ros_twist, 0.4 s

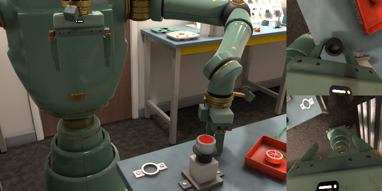R 348 19 239, 0 0 -100, 0 -100 0, 110. L 474 335 22, 0 0 -100, 97 -25 0, 64. Camera 1022 -22 453, -87 26 -42, 28 96 0

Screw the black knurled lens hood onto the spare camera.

right_twist: {linear: {x: 0.000, y: 0.000, z: 0.000}, angular: {x: 0.00, y: 0.00, z: 0.00}}
right_gripper: {position: 0.110}
left_twist: {linear: {x: -0.002, y: -0.001, z: -0.002}, angular: {x: 0.00, y: 0.00, z: 0.00}}
left_gripper: {position: 0.041}
